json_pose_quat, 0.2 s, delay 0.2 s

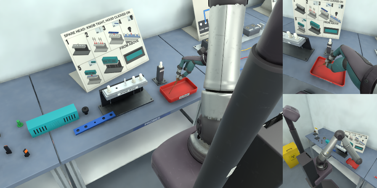R 445 -180 969, 0 50 -86, 100 -1 0, 1, tips 15 38 125, 24 50 126, 6 58 125, -10 43 56, -22 42 51. Base. Camera -160 380 1657, 61 -35 -71, -49 -87 1
{"arm": {"position": [0.445, -0.180, 0.969], "rotation": [0.184, -0.686, -0.680, -0.184], "gripper": 0.001, "thumb": [0.015, 0.038, 0.125], "index": [0.024, 0.050, 0.126], "middle": [0.006, 0.058, 0.125], "ring": [-0.010, 0.043, 0.056], "little": [-0.022, 0.042, 0.051]}, "base": [0.000, 0.000, 0.000]}

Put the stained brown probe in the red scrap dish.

{"arm": {"position": [0.445, -0.200, 0.940], "rotation": [0.183, -0.687, -0.679, -0.184], "gripper": 0.000, "thumb": [0.015, 0.047, 0.121], "index": [0.023, 0.048, 0.125], "middle": [0.006, 0.050, 0.122], "ring": [-0.010, 0.043, 0.055], "little": [-0.021, 0.042, 0.051]}}
